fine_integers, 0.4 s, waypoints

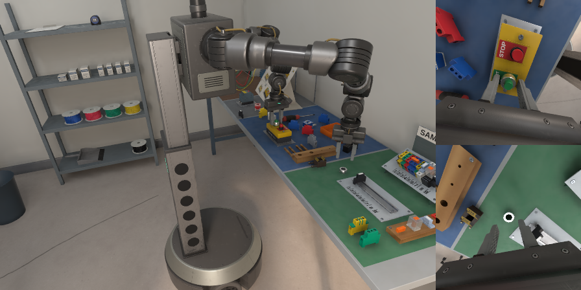R 498 -378 76, 0 0 -100, 76 -64 0, 41. L 396 28 74, 0 0 -100, -100 -3 0, 37. Base. Camera -192 -1201 698, 19 86 -48, 96 -26 -8
49761,-37767,7578,-28482,-13233,49,4121,39628,2836,7359,-22500,21887,25,3677,0,0,0

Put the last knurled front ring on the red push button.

49772,-37742,7609,-28482,-13233,47,4121,39651,2842,7395,-25983,17591,55,0,0,0,2
